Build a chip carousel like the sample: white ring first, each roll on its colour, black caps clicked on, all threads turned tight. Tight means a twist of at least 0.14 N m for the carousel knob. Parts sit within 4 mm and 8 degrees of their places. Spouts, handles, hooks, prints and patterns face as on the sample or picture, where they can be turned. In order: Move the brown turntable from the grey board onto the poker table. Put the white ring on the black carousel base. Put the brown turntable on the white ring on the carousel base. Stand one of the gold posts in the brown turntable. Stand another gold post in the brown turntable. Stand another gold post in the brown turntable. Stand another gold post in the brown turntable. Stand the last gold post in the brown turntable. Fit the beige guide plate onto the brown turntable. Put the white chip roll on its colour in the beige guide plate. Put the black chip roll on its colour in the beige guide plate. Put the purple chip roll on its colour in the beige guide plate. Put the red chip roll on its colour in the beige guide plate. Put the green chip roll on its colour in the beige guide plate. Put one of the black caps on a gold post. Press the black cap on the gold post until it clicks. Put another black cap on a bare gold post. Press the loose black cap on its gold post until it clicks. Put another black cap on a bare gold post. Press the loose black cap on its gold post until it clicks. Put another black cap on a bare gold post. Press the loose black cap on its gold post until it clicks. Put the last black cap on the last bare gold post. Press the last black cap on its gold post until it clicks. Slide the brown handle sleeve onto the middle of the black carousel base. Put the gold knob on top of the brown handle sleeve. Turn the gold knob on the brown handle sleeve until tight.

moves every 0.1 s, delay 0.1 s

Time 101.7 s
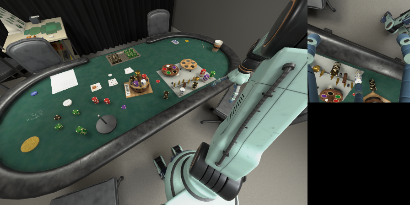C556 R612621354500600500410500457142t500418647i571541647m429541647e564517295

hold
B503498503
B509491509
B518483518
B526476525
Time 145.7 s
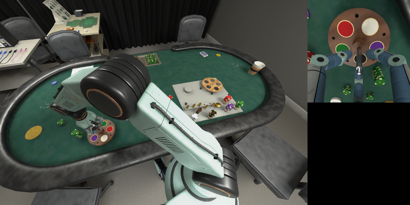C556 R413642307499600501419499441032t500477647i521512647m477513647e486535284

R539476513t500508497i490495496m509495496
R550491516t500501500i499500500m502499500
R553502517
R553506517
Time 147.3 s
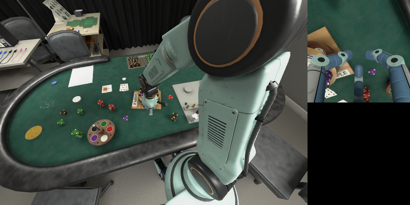C556 R500643334498600500419499442027t500479646i518511647m481511647e530514287

R553507517
R554507517
R554507517
R554508517
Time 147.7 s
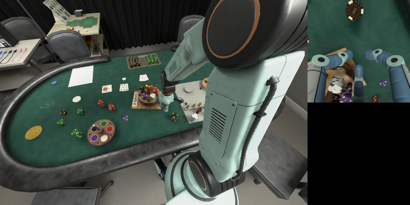C556 R524646341498600500419499442027t500479646i518511647m481511647e536514291

R553508518
R553508518500501498500
R554507518
R549507516500500499500
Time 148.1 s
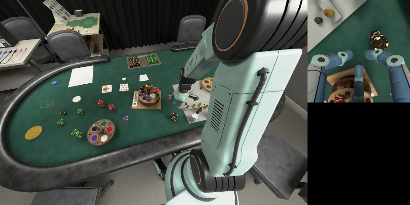C556 R544649347499600500418499443027t500479646i518511647m481511647e541516297

R542508514
R533508511
R522508508
R512506504
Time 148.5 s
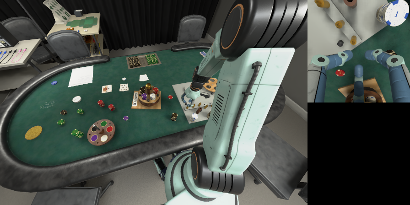C556 R563653353499600500418499442027t500479646i518511647m481511647e549521305

R505503502
hold
R499500500
hold
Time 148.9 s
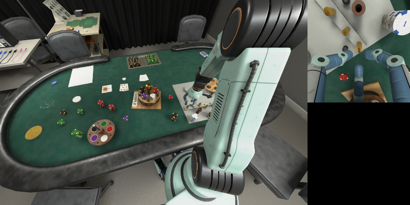C556 R566654354500600500418500443027t500479646i518511647m481511647e550522305

hold
R500508500
R501515499
R501518499
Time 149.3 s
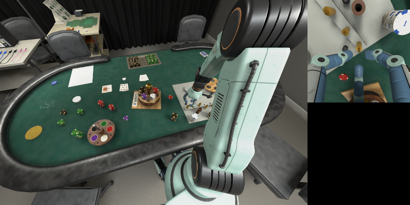C556 R566656354500600500418500443027t500479646i518511647m481511647e550523308

R501517500
R500516500
R500516500
R500514500
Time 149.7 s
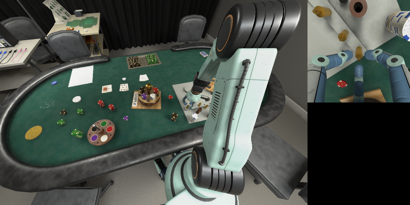C556 R566663354500600500418500443027t500479646i518511647m481511647e551527313

R500511500
R500506500
hold
hold
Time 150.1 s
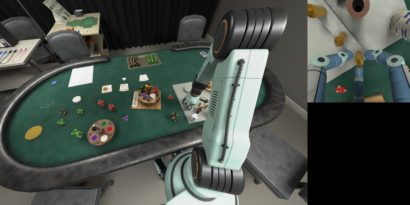C556 R566667354500600500418500442027t500479646i518511647m481511647e552529315

Rt500506500i496497500m505497500
Rt500510500
Rt500505500i495497500m505497500
Rt500505500i495497500m505497500
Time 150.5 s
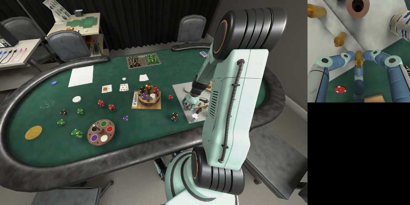C556 R566667354500600500418500443016t500486647i515508647m486508647e552529315

Ri495497500m504497500
Rt500505497i494496496m507496496
Rt500512493i485491490m516491490
Rt500515491i481489487m519489486
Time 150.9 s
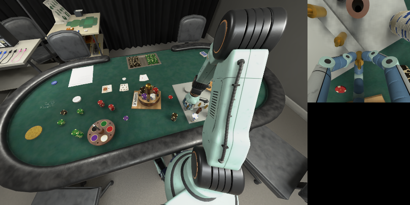C556 R566667354500600500418500443011t500487646i513507646m488506647e552529315

R500499500t500514493i482491489m517490489
R500493500t500515492i480490487m519489487
R500487500t500516491i479489486
R500482500m520489486
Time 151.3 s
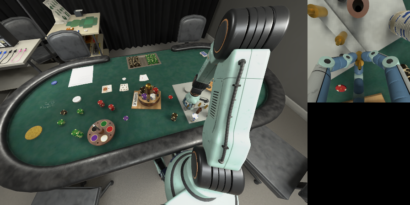C556 R566664354500600500418500443010t500488646i512507646m489506646e551527313

R500478500t500517491i478488485m521488485
R500480500t500519489i476487482m524487482
R500485500t500521487i473485479m526485479
R500492500t500522486i472485478m527484478
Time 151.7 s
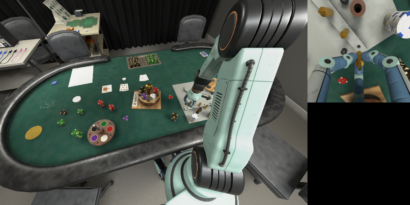C556 R566656354500600500418500443009t500489645i512506646m489506646e550523307

hold
hold
R496489499
R490479496i471484477m528484477
